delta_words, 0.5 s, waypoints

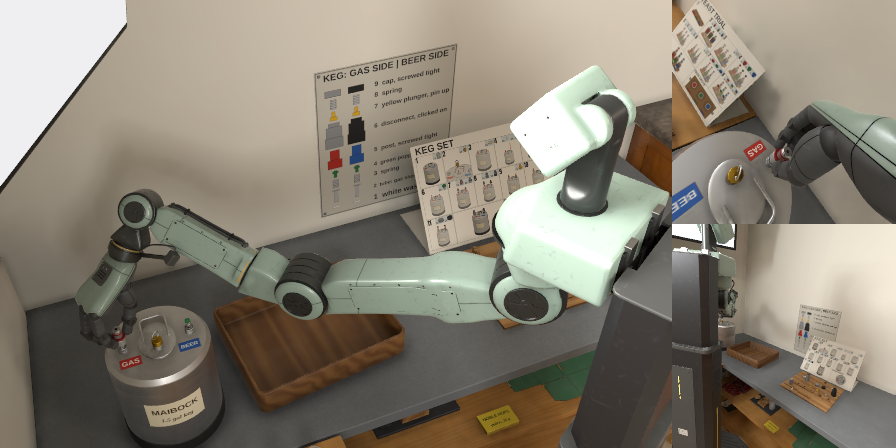R -458 1064 958, 1 100 0, -70 0 -71, 18, tips 19 37 148, 31 74 150, 8 73 149, -14 52 67. Base. Camera 2115, -2 64 77, 100 3 0

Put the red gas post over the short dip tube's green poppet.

R right 1 down 11 tipaway 0 close 15t502513497i499491497m500495498r500500500 B500500500
